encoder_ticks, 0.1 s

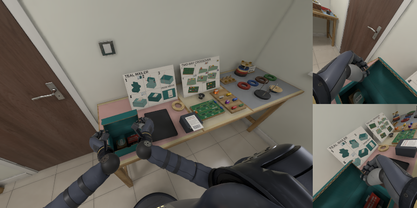R joints 5 13 -44 111 -48 -76 138, 521 -96 183, 81 32 -49, 37 -93 1, 1, tips 17 39 124, 21 56 126, 3 54 126, -12 58 121, -27 50 109. L joints 23 27 -66 112 -35 -87 154, 526 95 183, 80 -36 -49, -42 -91 -1, 0, tips 17 -38 124, 21 -54 125, 4 -52 125, -12 -56 121, -28 -50 109. Torso joints 825. Base. Camera 124 -32 737, 63 -27 -72, -40 -92 0
2100,2199,1544,3315,1499,1189,3618,1,17,39,124,21,56,126,3,54,126,-12,58,121,-27,50,109,2313,2356,1294,3320,1651,1058,3800,0,17,-38,124,21,-54,125,4,-52,125,-12,-56,121,-28,-50,109,825,0,0,2048

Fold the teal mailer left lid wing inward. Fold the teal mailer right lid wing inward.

2068,2211,1530,3303,1462,1225,3675,0,14,50,120,20,47,122,4,48,123,-12,58,121,-28,51,109,2278,2360,1282,3309,1601,1085,3845,0,17,-50,120,20,-46,122,4,-49,123,-13,-56,121,-27,-51,110,824,0,0,2048
